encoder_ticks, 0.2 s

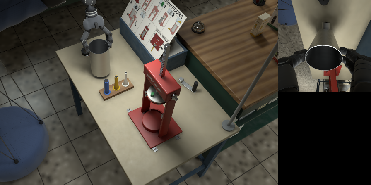R joints 114 -10 -119 95 -72 16 161, 690 173 213, 14 -26 -96, 88 48 0, 100, tips 0 -64 177, 15 56 178, -15 62 178. Torso joints 694. Base. Camera 848 -966 1387, 5 58 -81, 100 0 5
3349,1938,691,3127,1228,2233,3878,100,0,-64,177,15,56,178,-15,62,178,694,0,0,2048

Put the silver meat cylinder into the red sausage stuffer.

3379,1945,711,3131,1211,2261,3870,86,0,-30,174,15,27,175,-15,32,176,694,0,0,2048
